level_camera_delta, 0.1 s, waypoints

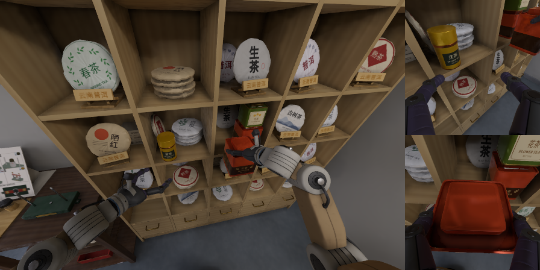R 176 411 427, -14 58 80, 98 0 18, 114, tips 0 -65 147, 0 65 147. L -176 451 319, 41 34 84, 90 0 -44, 96, tips 0 56 146, 0 -56 147. Base. Head 0 38. Camera 1635, 0 62 79, 100 0 0

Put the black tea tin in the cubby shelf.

R502500501501501501485t500529503i500451499 L502500501500499500501i500500500 B497504510 E498501
